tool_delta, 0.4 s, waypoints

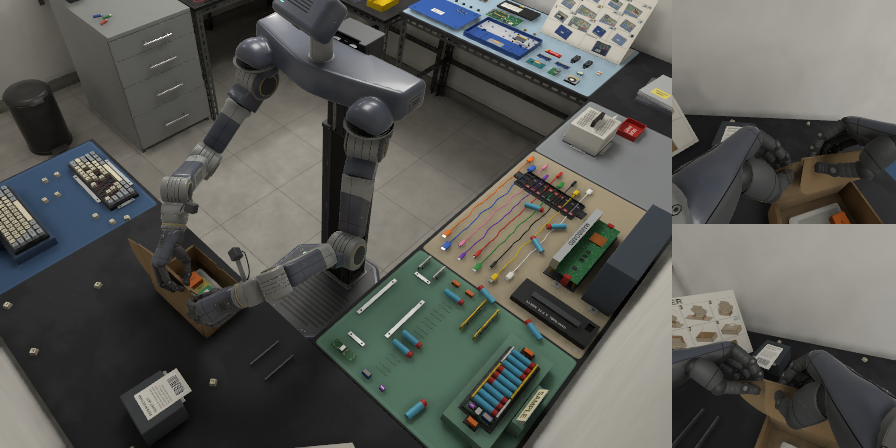R -347 1083 747, 45 79 -41, -66 -1 -75, 3, tips 19 45 119, 21 63 124, 4 63 123, -13 64 122, -28 66 109. L -312 1096 706, -58 64 51, 67 0 74, 0, tips 17 -43 122, 22 -54 124, 4 -55 124, -12 -54 122, -27 -55 110. Base. Camera 2075, 2 75 66, 100 -3 0

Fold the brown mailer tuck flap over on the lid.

R500497500502499501502t500499499i500501499m500502499r500504500l500505500 L497499503499500499500t500469482i497517491m500508496r500506498l500500500 B500500500
